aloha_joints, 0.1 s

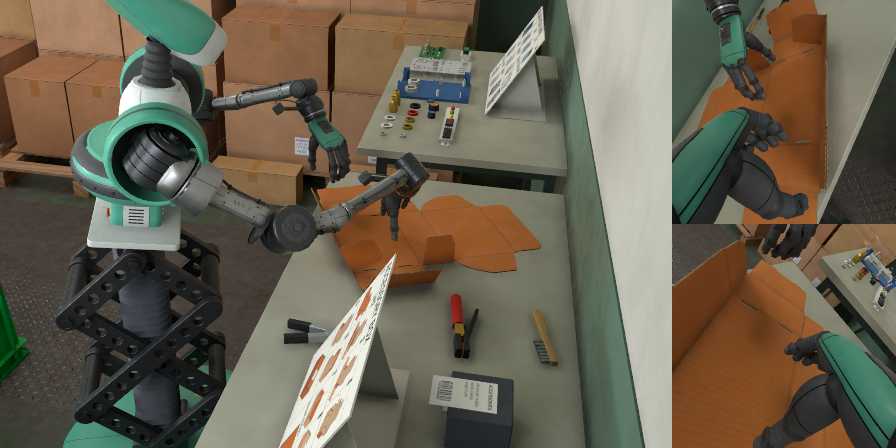R joints 59 7 -38 61 66 -83 -57, 569 16 64, -2 2 -100, 3 100 1, 96, tips 15 -12 123, 21 106 124, 4 106 126, -12 107 122, -27 101 104. L joints 22 56 -12 120 75 -77 -22, 436 222 114, -3 3 -100, -56 82 4, 67, tips 15 -6 124, 21 -88 125, 4 -88 125, -12 -89 122, -27 -91 109. Torso joints 237. Base. Camera 158 -1586 993, 15 86 -49, 99 -16 2
[0.379, 0.972, -0.209, 2.095, 1.317, -1.352, -0.377, 0.70, 0.015, -0.006, 0.124, 0.021, -0.088, 0.125, 0.004, -0.088, 0.125, -0.012, -0.089, 0.122, -0.027, -0.091, 0.109, 1.036, 0.116, -0.657, 1.073, 1.150, -1.443, -0.992, 1.00, 0.015, -0.012, 0.123, 0.021, 0.106, 0.124, 0.004, 0.106, 0.126, -0.012, 0.107, 0.122, -0.027, 0.101, 0.104, 0.237, 0.000, 0.000, 0.000]

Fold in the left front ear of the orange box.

[0.071, 1.094, 0.049, 2.236, 1.328, -1.285, -0.256, 0.70, 0.015, -0.005, 0.124, 0.021, -0.088, 0.125, 0.004, -0.088, 0.125, -0.012, -0.089, 0.122, -0.027, -0.091, 0.109, 0.996, 0.102, -0.666, 1.011, 1.136, -1.375, -1.061, 1.00, 0.015, -0.012, 0.123, 0.021, 0.106, 0.124, 0.004, 0.106, 0.126, -0.012, 0.106, 0.122, -0.028, 0.104, 0.102, 0.237, 0.000, 0.000, 0.000]
